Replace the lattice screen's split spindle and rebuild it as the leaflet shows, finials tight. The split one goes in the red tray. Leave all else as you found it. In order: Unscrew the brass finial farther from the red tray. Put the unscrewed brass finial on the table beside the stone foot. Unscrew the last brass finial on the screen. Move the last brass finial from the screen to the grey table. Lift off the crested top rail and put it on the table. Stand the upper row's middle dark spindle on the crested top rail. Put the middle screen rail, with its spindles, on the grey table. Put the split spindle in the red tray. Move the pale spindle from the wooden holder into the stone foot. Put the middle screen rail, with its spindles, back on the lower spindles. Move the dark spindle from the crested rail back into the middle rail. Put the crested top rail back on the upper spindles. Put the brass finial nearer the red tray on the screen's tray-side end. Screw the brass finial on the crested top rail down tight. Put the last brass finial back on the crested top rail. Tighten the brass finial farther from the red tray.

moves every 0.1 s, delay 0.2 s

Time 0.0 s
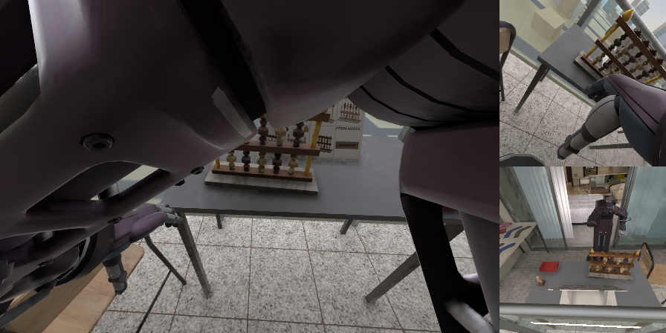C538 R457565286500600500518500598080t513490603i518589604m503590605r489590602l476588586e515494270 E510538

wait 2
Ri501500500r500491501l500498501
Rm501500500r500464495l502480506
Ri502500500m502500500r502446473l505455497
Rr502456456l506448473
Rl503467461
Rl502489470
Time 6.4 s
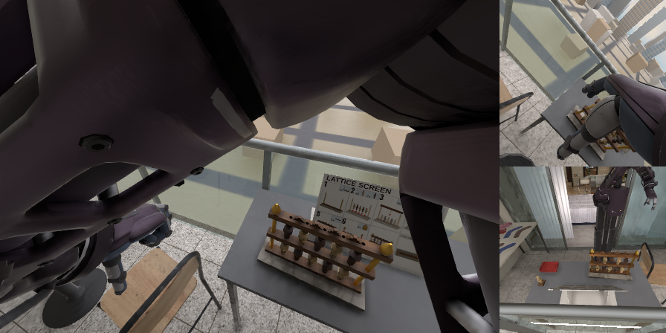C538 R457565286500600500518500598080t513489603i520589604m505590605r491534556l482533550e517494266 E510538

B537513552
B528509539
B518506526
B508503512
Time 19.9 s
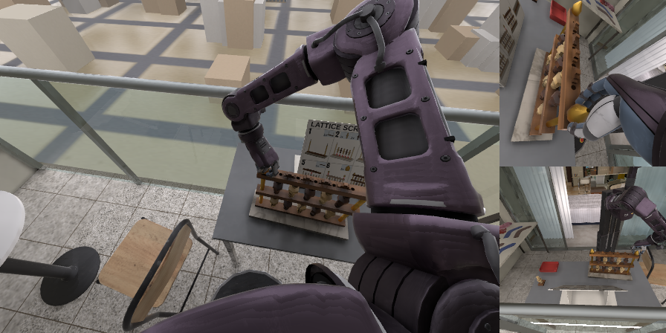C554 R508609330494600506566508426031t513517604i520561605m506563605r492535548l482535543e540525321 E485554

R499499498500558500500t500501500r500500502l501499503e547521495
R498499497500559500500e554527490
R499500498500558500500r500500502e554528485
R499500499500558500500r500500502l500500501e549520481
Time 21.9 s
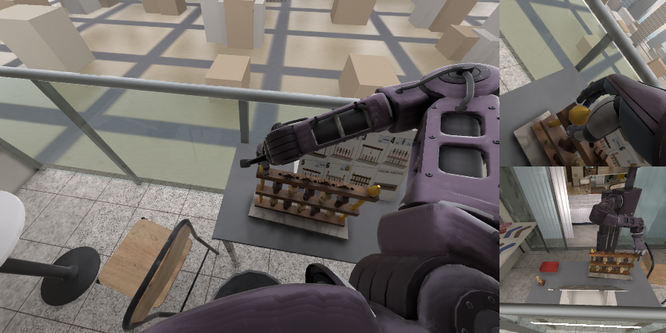C554 R507610329499600491495509599036t512515604i520564605m506564605r492534556l482533550e571540315 E485554

R501499500501531498500
hold
hold
hold
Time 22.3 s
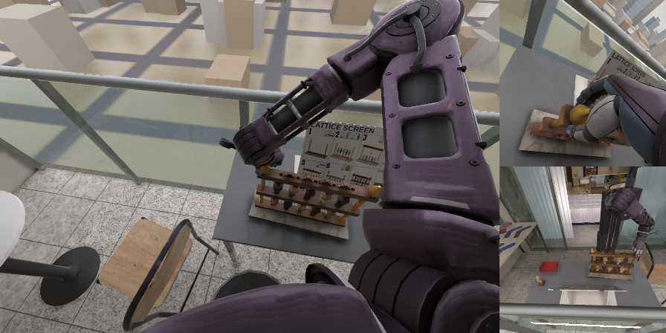C554 R507610330495600494556508582036t512515604i520564605m506564605r492534556l482533550e551525320 E485554

hold
hold
hold
R499500499
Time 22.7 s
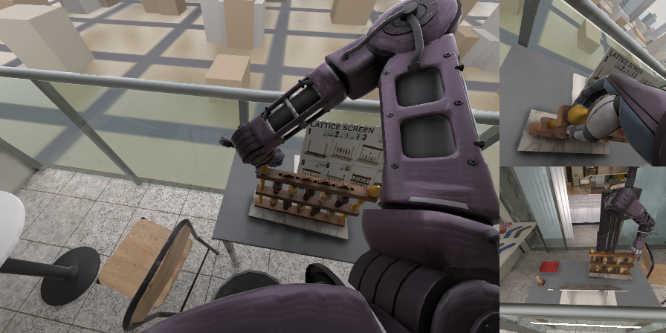C554 R507610330495600494559508580036t512515604i520564605m506564605r492534556l482533550e549525320 E485554

R499500498500501500500
hold
R499499499500500500500
Rt500502500i500498500m500498500
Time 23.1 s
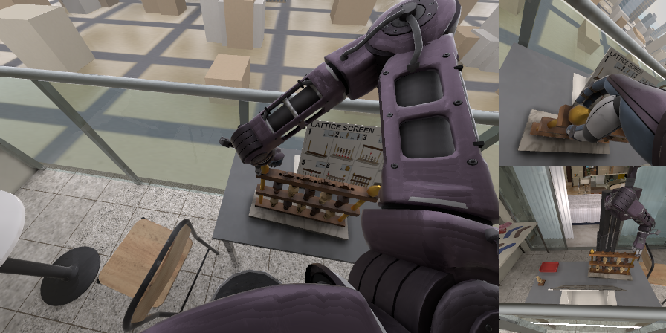C554 R507610330495600494560508580036t512515604i520564605m506564605r492534556l482533550e549525320 E485554

Rt500505500i500495500m500495500
hold
Rt500505500i500495500m500495500
Rt500504500i500495500m500495500
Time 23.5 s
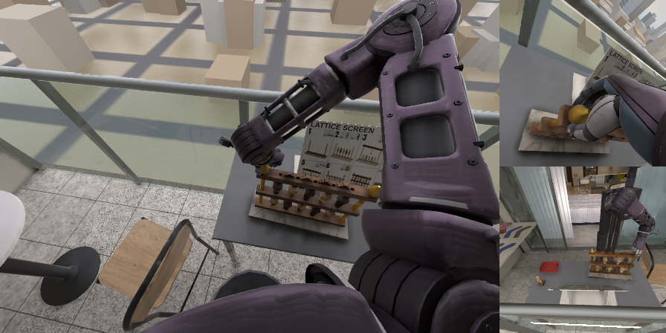C554 R507610330495600494560508580030t512518604i520561605m506561605r492534556l482533550e549525320 E485554

Rt500504500
Rt501514496i499494498m499493497r500500499
Rt504534484i498484494m499484492r500500497l500500498
R498500498500499500500t507545471i497477489m499477487e498497499
R499499499500483500500t505539477i497481492m499480490l501500498e500486494
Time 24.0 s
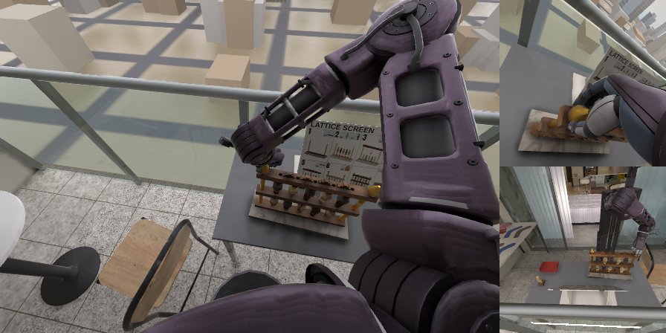C554 R507610330495600494560508580022t513522605i520556605m505557605r492534556l482533550e549525320 E485554

R500499499500460500500t504533484i499482494m500481492r500500498l501501498
R500499498500446500500t502534482i502480493m503481492r500500498e541500489
R500499498500441501500t500534482r500500498l500500498e561520485
R499499499499442501500t499532484i498484494m501483492r500500498l500500498e568535480
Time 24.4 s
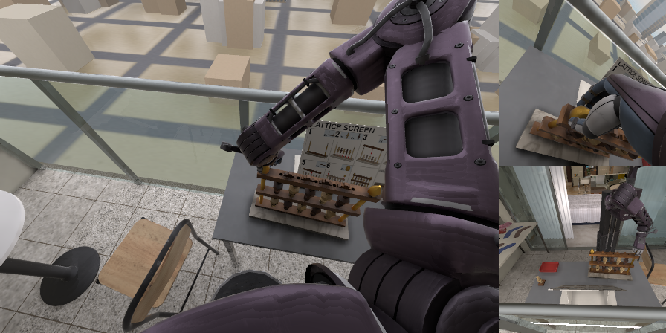C554 R507609330497600493545508589017t515525604i516555604m502556604r492534553l482533548e552521318 E485554

R499499499500441500500t498524490i498488496m500486495r500500498e563538475
R499499499501444500500t498517495i499493498m499490497r500500498l500500498
R499500499500447500500t497512497i499495499m500493498r500500498
R499500499499453501500t497508498i499497499m500495498l500501498
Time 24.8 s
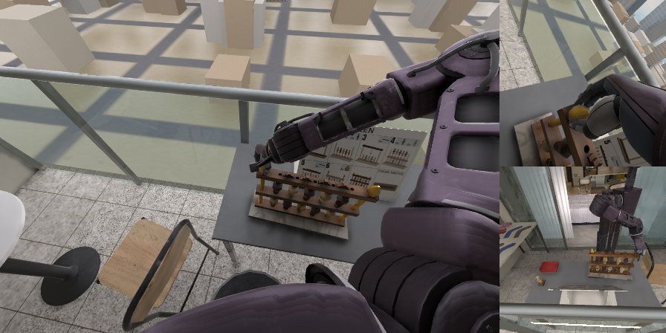C554 R507610329504600492454509588019t514524604i520554605m505557605r492534550l482534545e576533311 E485554

R499500499499461501500t497506499i499499500m500496499r499501499l500501499
R500499501500468501500t498507498e494491501
R499499501501471500500t499513496i500496499m500493498e505514501
R499500500500467500500t500519494i499493498m500490497r500501500e513535501
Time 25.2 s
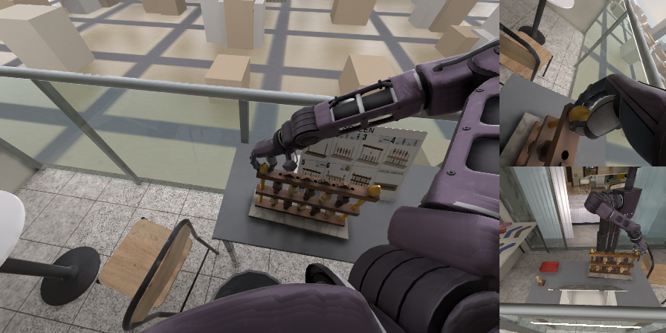C554 R507609329508600496408509539021t512522605i520554605m505557605r492534548l482534543e579527307 E485554

R499500500499459500500t500521493i499492498m500490496e508540504
R499499500499453500500r500501499l500501500
R499499500500446500500t499520493r500501499
R499500500500442500500
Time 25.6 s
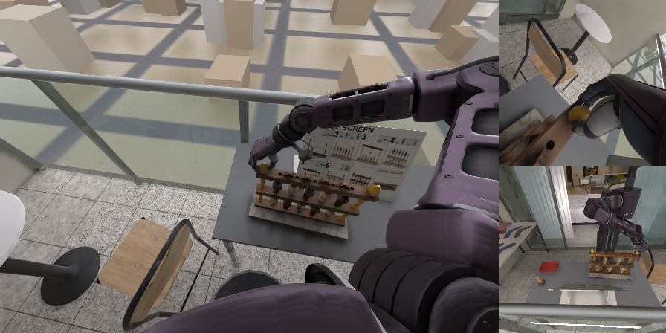C554 R507609330509600500400509499020t512523604i520554605m506557605r491535548l482534543e581537309 E485554

R498499500499442500500t499518494e466504521
R498499500499441500500i499493498m499490496e459492521
R498500499500441500500t499517495i499494498e453479519
R498499499500440499500t498516495m499491497e449472515
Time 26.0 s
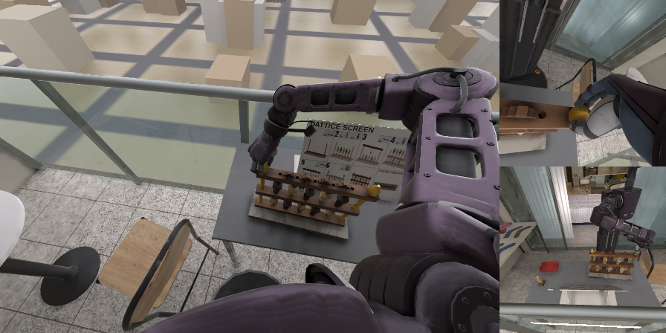C554 R508609330505600507438508422019t513523604i520554605m506557605r492536547l482535543e571543315 E485554

R497499499500441499500m500492497e448469510
R497499499500441499500t498518494m500491497e450469504
R498499499501441499500t498519494i499493498e455471500
R498499499501445499500t498521493i498491498m500489496e466478497
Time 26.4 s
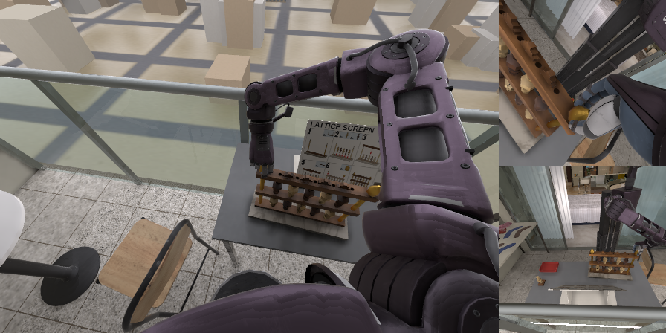C554 R508609330498600508518508402020t513523604i520554605m505556605r492536547l482535543e552533321 E485554

R498499498500465499500t499522492i498491497
R498499498500486499500t498521492
Rt498519493
Ri499492498m499489496
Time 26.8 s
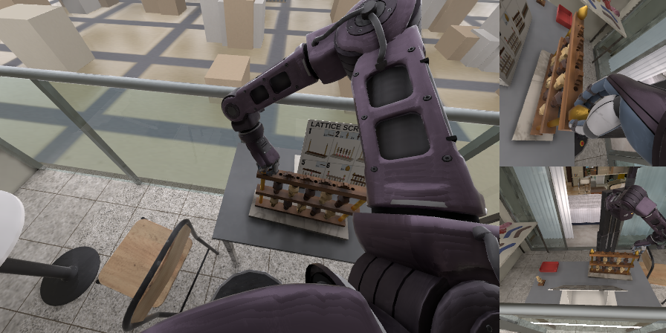C554 R508609330493600505576509436019t513524604i520555605m506557605r492536547l482535543e539524321 E485554

Rt499515495i499494498m499491497
R498499497500501500500t500505499i500498500m500497499
R498499497500502500500t500499500i500501500m500501500
R498499497500503500500t500497500i500503500m500503500
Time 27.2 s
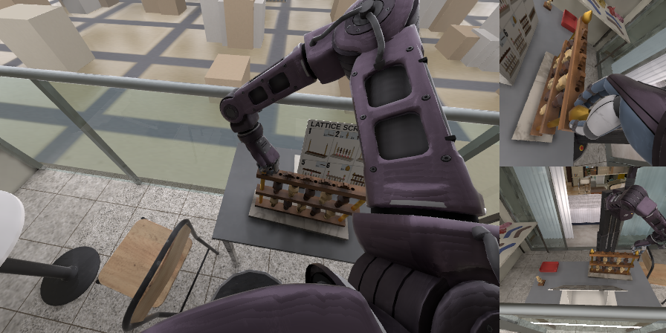C554 R508609330493600505580508440020t512523604i520555605m506557605r492536547l482535543e538524321 E485554

R498499497500507499500t500495500i499505500m500505500
R499499497500526499500t500493500i499508500m500507500r500500501l500498502e506503501
R499500498501546500500i499508500m500504500r500498505l500499502
R500500499500556500500t500497500i500504500r500499504l500498504
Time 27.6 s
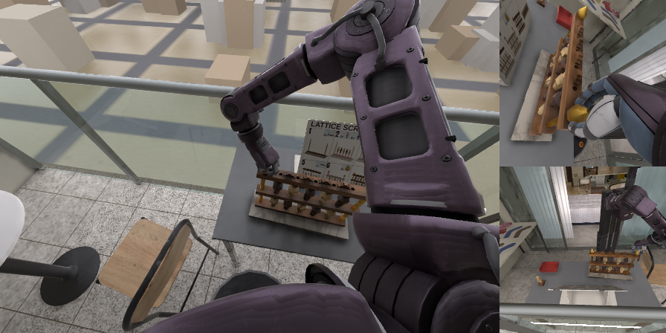C554 R508609330494600505574508433028t513519604i520559605m506561605r492536547l482535543e539524321 E485554

R500500498500558500500i501500500
R499499498500557500500i500499500r500498503l500500501e545519495
R498499497500557500500i500499500m500499500r500498503l501500501e554527491
R499499498500558500500l501500501e556531486
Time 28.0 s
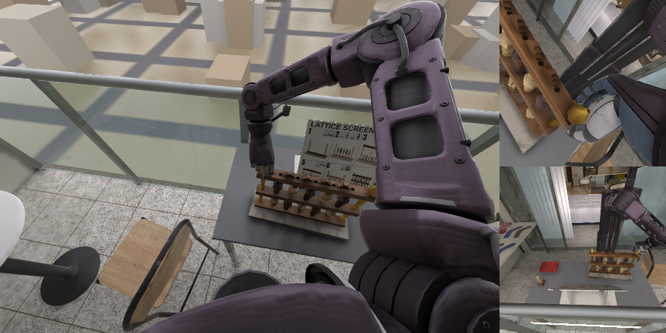C554 R508609329500600508503508400036t513515604i520564605m506564605r492535551l481533547e548527321 E485554

R499500499500558500500
R499500499500558500500r500501501l500500501e543511479
R498499499501557500500l500500501e538507478
R498499499501553501500r500501501l500500501
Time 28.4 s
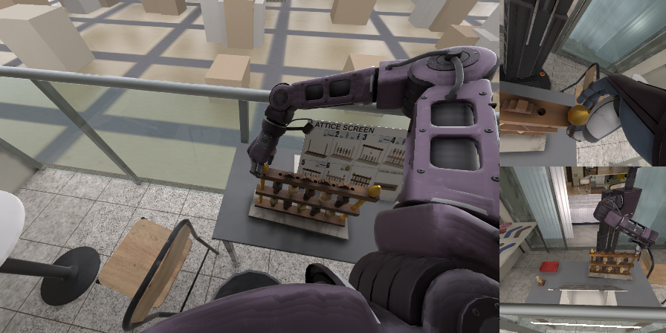C554 R508609329507600505428508431036t513515604i520564605m506564605r492533554l482533548e569537316 E485554

R498498499501548501500l500500501
R498499499500544501500l500500501
R497499499500541501500e510496491
R498500498500539500500e511508493
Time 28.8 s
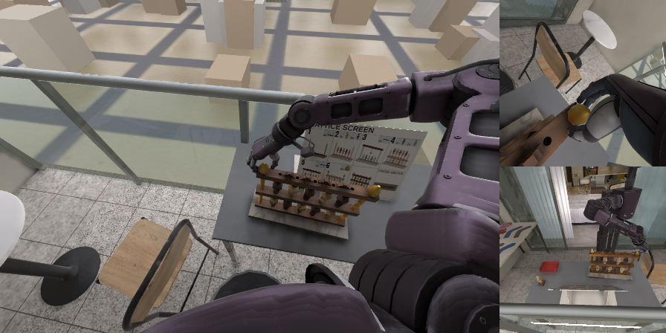C554 R507609330509600500400509499036t513515604i520564605m506564605r492534555l482533549e581537308 E485554

R499500499500541499500
R499499501500545500500
R499499501501548500500
R499500501501552500500
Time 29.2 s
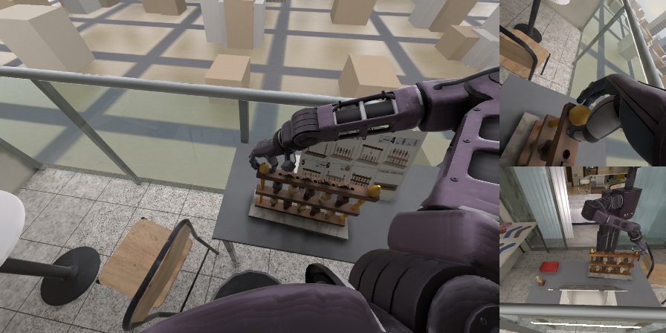C554 R507609329508600495417509555036t513515604i520564605m506564605r492534555l482533550e584538306 E485554

R498500501501556500500e471504522
R498500500500558500500e458488526
R498500500500559500500e442466526
R499500500500558499500e432453520
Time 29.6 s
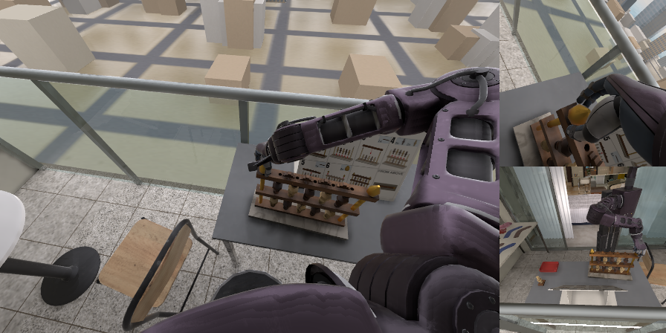C554 R507609330501600492479508597036t513515604i520564605m506564605r492534555l482533550e578542311 E485554

R501498501500553498500e435455510
R501498500501533498500
R501498499501513499500e484489500
hold
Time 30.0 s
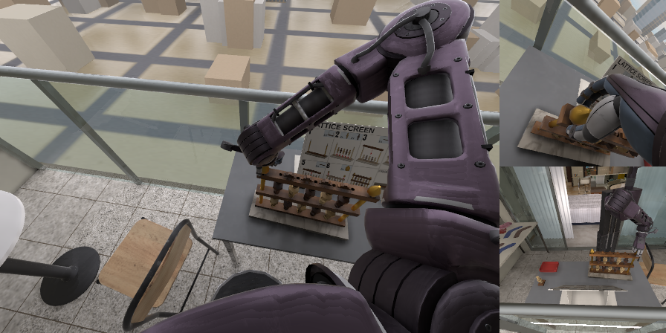C554 R507609330495600493553509585036t513515604i520564605m506564605r492534555l482533550e554526319 E485554

hold
R499500499499500499500
Rt500501500i500499500m500498500
Rt500505500i500495500m500495500
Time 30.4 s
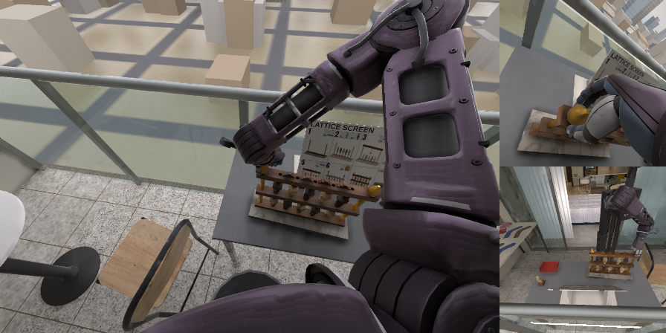C554 R507609330495600494557508582036t513515604i520564605m506564605r492534555l482533550e549524319 E485554

Rm500495500
Rt500504500i500495500m500494500
Rt500504500i500495500m500495500
Rt500504500i500496500
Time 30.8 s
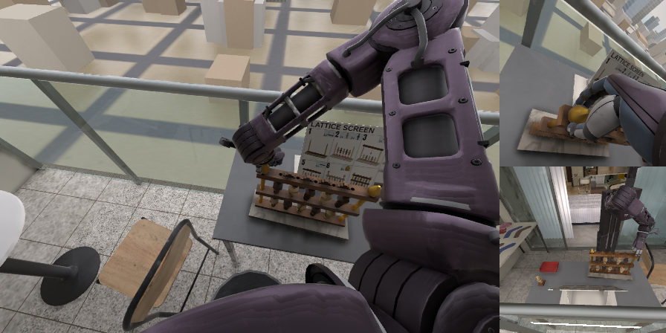C554 R507609330495600493557508582027t513519604i520559605m506559605r492534555l482533550e549523319 E485554

Rt500504500m500500499
Rt502522493i499490497m499488495r500500499l500500499
Rt505539480i497480492m498478489r500500497l500500498
R499500499500485500500t505540477i497479491m498477488l501500498e506495497
R499500499500463500500t503532484i498483493m501481491l501501498e518491492
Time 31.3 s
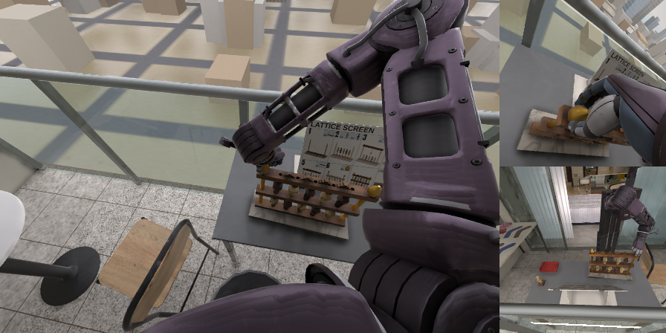C554 R507609330495600493557508582021t513522605i520555605m506557605r492534555l482533549e549523319 E485554

R499499498500447500500t500527488i498486495m503485493r500500498l501501498e538500489
R498500498500442500500t500522491i498491497m499487495r500500498e559522486
R498500498500442500500t500519493i497492497m500489495r500500498l500500498e567538481
R499500498500443500500t499516495i499494498m501491497r500500498l500500498e562541476
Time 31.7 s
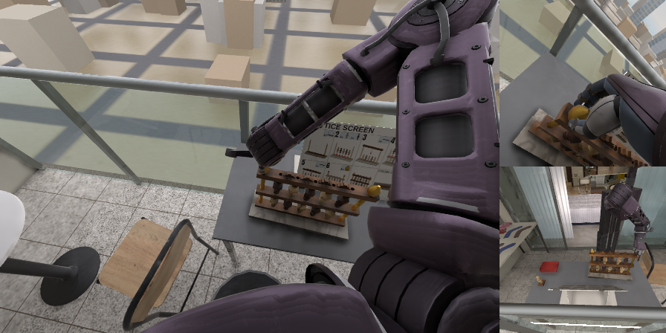C554 R507609330499600492515508598018t514524604i521554605m505556605r492534552l482534547e557522317 E485554

R500500499500446500500t499511497i499496499m501493498r500500498e547528476
R500500499500449501500t499513496i499495499m501492497r500500498l500500498
R499500498500452501500t499517494i499492498m500489496r500501498
R499500499500458501500t500522492i498490497m500487495l500501499
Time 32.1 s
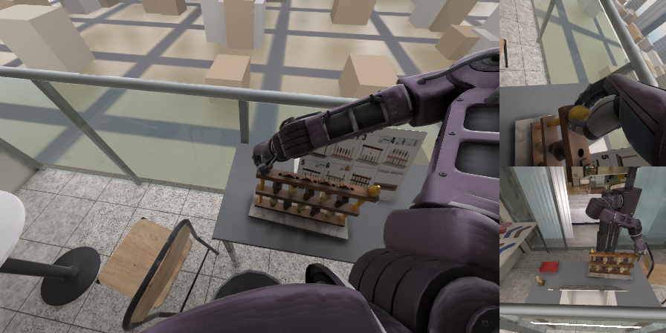C554 R507609329506600494439509579020t513523604i520555605m505556605r492534550l482534545e580535309 E485554

R499500500500463500500t501526490i498488496m500485494e498496501
R499499500500464500500t502527489r499501499e505517501
R499500500500461500500e505532503
R500500500500454500500t501525491i498491497m499487495
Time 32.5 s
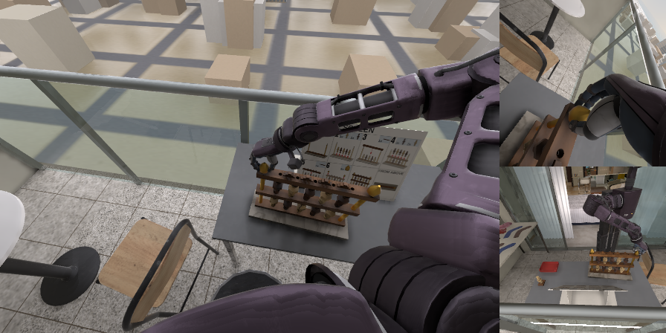C554 R507609329508600498404508527019t513523604i520554605m505556605r492535548l482535543e582532307 E485554

R500500500500449500500t500522492i498492497m499488495r500501499
R499500500499445500500t499520493m499488495
R499500500499442500500t499518494i499493498m500490496e469507521
R499499500500441500500e464499521
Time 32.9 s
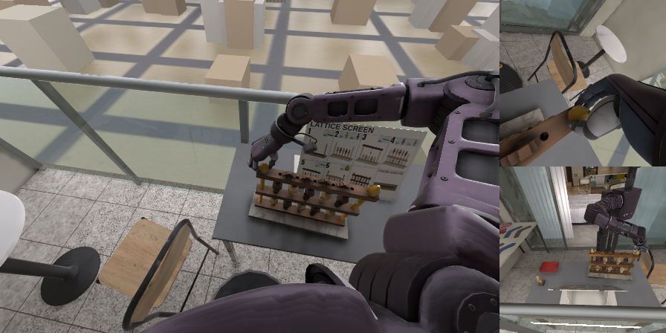C554 R507609329507600504407508465019t514523604i520554605m505556605r491535547l482535543e580542310 E485554

R498499500500440500500t499519494i499492498m500489496e458486520
R498500499500440499500t499520493e450472518
R498499499501441499500t498520493e449467513
R498499500501442499500m500490496e449467507
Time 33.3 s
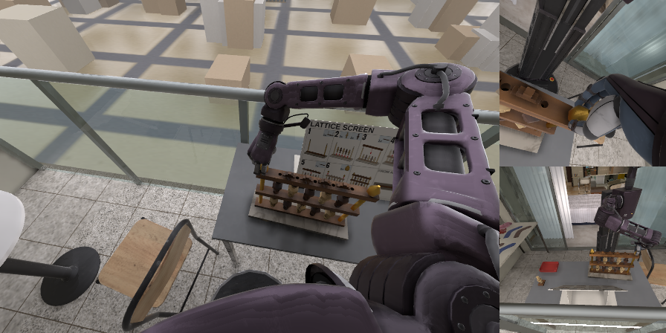C554 R508609329501600508464507407019t514523604i520554605m505556605r491536547l482535543e566542318 E485554

R498499500501442499500t497519493e451468502
R498499499501441499500e457473499
R498499499500452499500t497518494e472483498
R498499499500474499500
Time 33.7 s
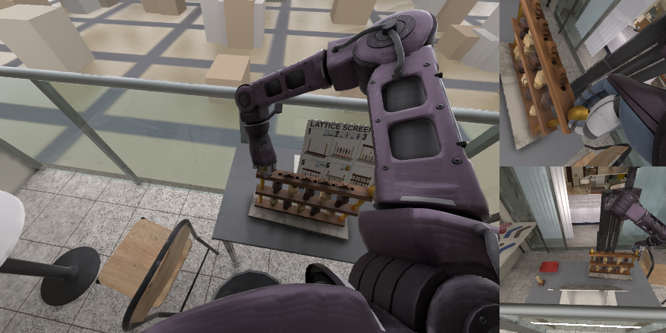C554 R508609330495600507536508407019t514523604i520554605m505556605r491536547l482535543e545528321 E485554

R498499498500491499500t497517494
hold
hold
Rt498510497i499496498m500494498
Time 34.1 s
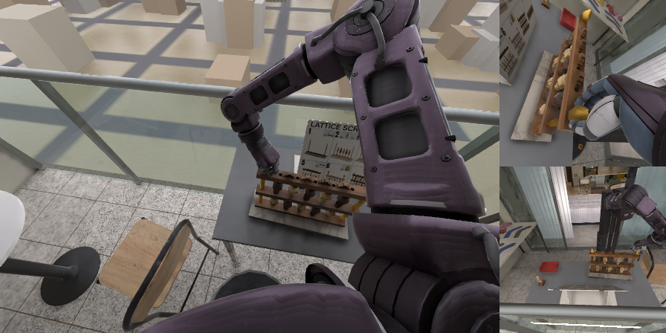C554 R508609330493600504579508440019t513523604i520554605m505556605r491536547l482535543e538524321 E485554

R498499497501501500500t500501500i500499500m500499500
R498499497501503500500t500498500i500502500m500502500
R498499498501508499500t500496500i500504500m500504500
R498500498500526499500t499493500i500508500m500507500r500500501l500500501e507505501
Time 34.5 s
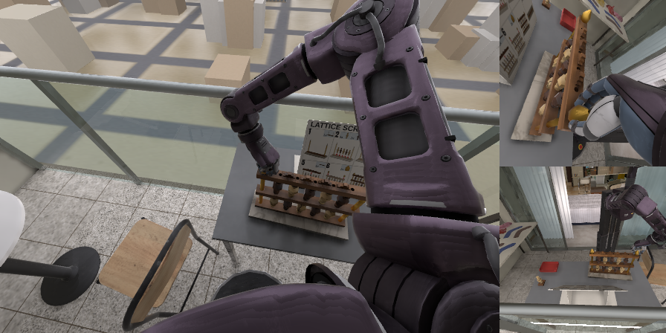C554 R508609330493600504579508439022t513522604i520555605m505557605r491536547l482535543e538524321 E485554

R499500498500546500500i499508500r500499503e516505500
R500500498500556500500i499507500m500503500l500498504
R500499498500558500500t500499500i500502500r500498505l500499503e540516498
R499499498500559500500i500499500r500500504l501499504e549524496
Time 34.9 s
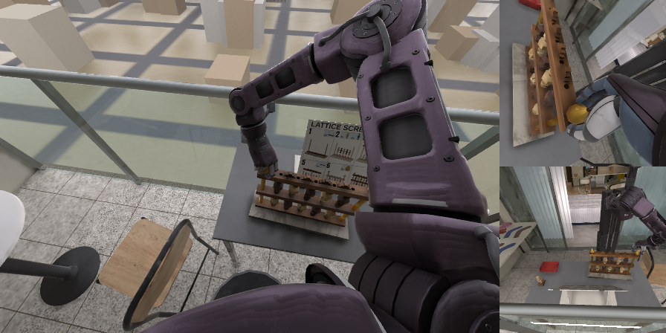C554 R508609330496600507543508410035t513516604i520564605m505564606r492535549l482535544e542525321 E485554

R499499498500558500500r500500502l501499503e553526491
R499499498500558500500r500500502e553528486
R499500498500559500500e551523481
R499499498500558500500r500500502l500500501
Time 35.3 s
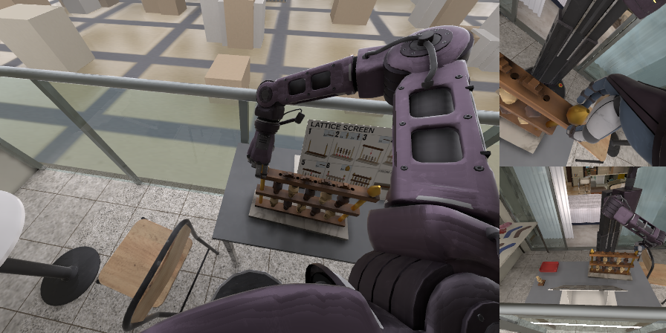C554 R507609330503600508461508408036t513515604i520564605m505564605r492535553l482533548e560533319 E485554

R498499499501557500500l500500501e536504478
R498499499501552500500r500500501
R498499499501547501500
R498499499500544501500e511488489
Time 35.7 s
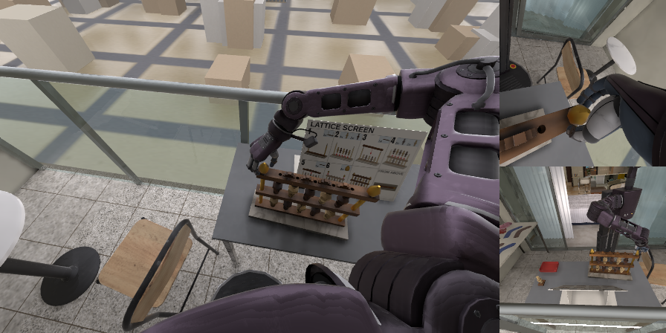C554 R507609330509600503406509468036t513515604i520564605m505564605r492534555l482533550e577538311 E485554

R498499498500541501500e511499491
R498499499500540500500
R499500500500541500500
R499500501500546500500
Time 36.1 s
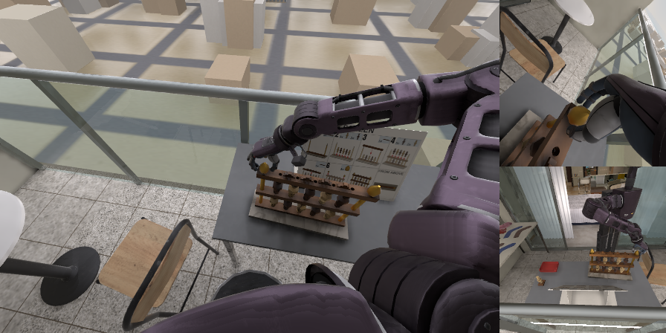C554 R507609329508600498405508530036t513515604i520564605m505564605r492534555l482533550e583535306 E485554

R498500501501551500500
R498499501501555500500
R498499501501558500500e469502523
R499500500500559500500e453482526
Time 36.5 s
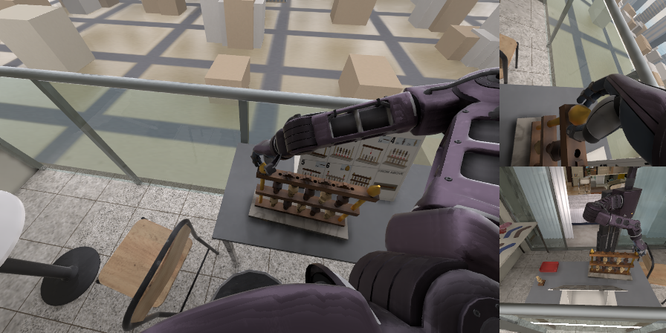C554 R507609329505600493445509583036t513515604i520564605m505564605r492534555l482533550e582540308 E485554

R499500500500559499500e438461525
R500500500500558499500e431452517
R500499500500553498500e437458508
R501498500500533498500e460474501
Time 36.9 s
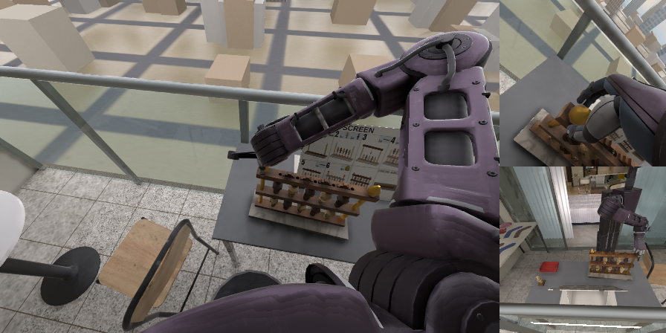C554 R507609330498600491516509598036t513515604i520564605m505564605r492534555l482533550e564534317 E485554

R501498499500513499500
hold
hold
hold
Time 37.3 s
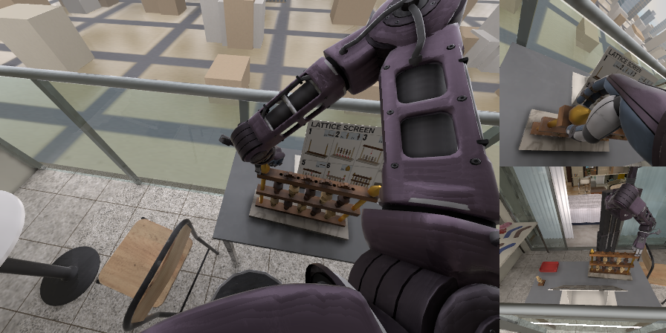C554 R508609330495600493561509578036t513515604i520564605m505564605r492534555l482533550e548522319 E485554

Ri500499500m500498499
Rt500504500i500495500m500495500
hold
Rt500504500i500496500m500496500
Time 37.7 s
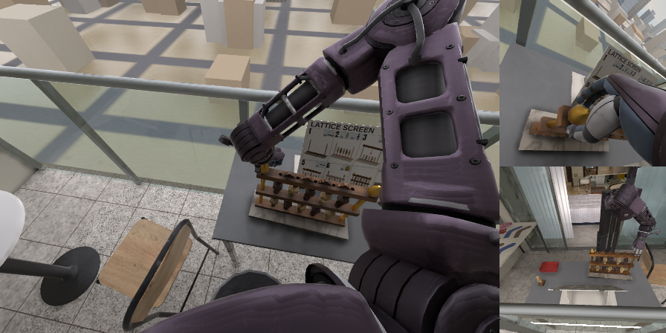C554 R507609330495600493561508578035t513515604i520563605m505563605r492534555l482533550e548522319 E485554

Rt500503500i500496500m500495500
Rt500503500i500496500
Rt500503500m500499500
Rt500503500
Rt501511498i499494499m500493498
Rt503530488i498484495m500483493r500500498l500500498
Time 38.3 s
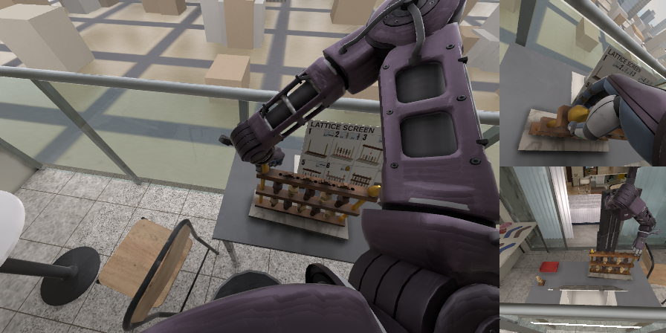C554 R507609330495600493561508578023t513521604i520556605m505558606r492534555l482533550e548522319 E485554

Rt504538481i497480492m499479490l501500498
R498500499501485500500t503534484i498482493m499481491r500500498e503493497
R498500499501462500500t503531486i498483494m500482492r500500498l501500498
R499499498500446500500t502527489i499486495m502485494r500500498e538500490
R498500498499441500500t501523491i498489496m501487495r500500498l500500498e560521487
